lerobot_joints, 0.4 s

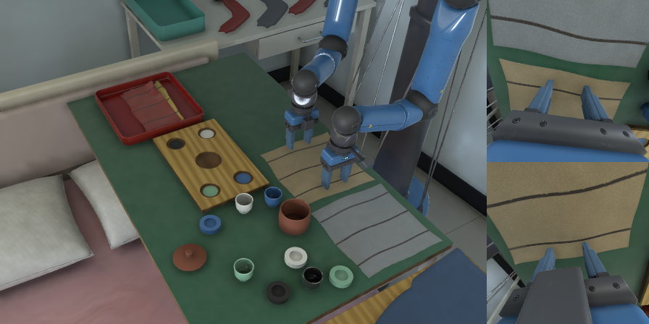R joints -38 12 95 0 -107 -51, 414 47 27, 0 0 -100, 100 -2 0, 54. L joints 5 -2 111 0 -110 -96, 417 245 28, 0 0 -100, 100 -2 0, 54. Torso joints 637. Base. Camera 1197 1073 1097, -37 -64 -67, -88 48 2
{"right_j1.pos": -38.2, "right_j2.pos": 11.9, "right_j3.pos": 95.0, "right_j4.pos": 0.2, "right_j5.pos": -107.0, "right_j6.pos": -50.8, "right_grip.pos": 58, "left_j1.pos": 5.2, "left_j2.pos": -1.5, "left_j3.pos": 111.5, "left_j4.pos": 0.2, "left_j5.pos": -110.0, "left_j6.pos": -96.2, "left_grip.pos": 58, "t1.pos": 637.2, "forward.pos": 0.0, "left.pos": 0.0, "turn_left.pos": 0.0}

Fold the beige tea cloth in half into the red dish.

{"right_j1.pos": -38.2, "right_j2.pos": 11.5, "right_j3.pos": 93.1, "right_j4.pos": 0.2, "right_j5.pos": -104.7, "right_j6.pos": -50.9, "right_grip.pos": 58, "left_j1.pos": 5.1, "left_j2.pos": -1.8, "left_j3.pos": 109.4, "left_j4.pos": 0.2, "left_j5.pos": -107.6, "left_j6.pos": -96.2, "left_grip.pos": 58, "t1.pos": 637.2, "forward.pos": 0.0, "left.pos": 0.0, "turn_left.pos": 0.0}
